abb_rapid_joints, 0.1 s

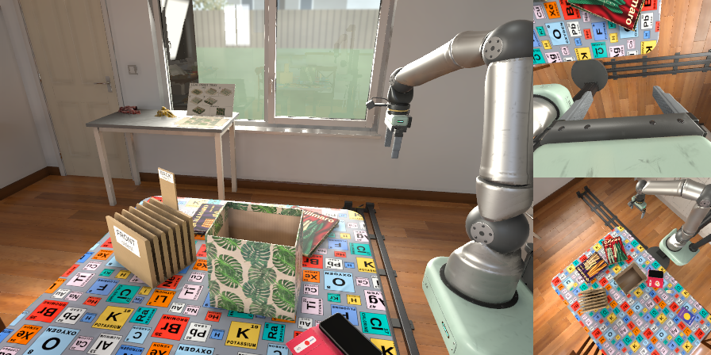R joints 54 7 -16 107 2 67 -70, 197 -396 343, 0 0 -100, 0 -100 0, 110. Torso joints 498. Base. Camera 462 686 691, 13 -90 -40, -99 -15 0
MoveAbsJ [53.6,6.5,-16.0,106.6,1.9,67.1,-70.2], vmax, fine, tool0;
g_MoveTo 110.0;
Set_torso [498.0];
Set_base [0.0,0.0,0.0];

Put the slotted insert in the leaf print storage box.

MoveAbsJ [53.6,6.5,-16.0,106.5,1.9,67.3,-70.2], vmax, fine, tool0;
Set_torso [498.9];
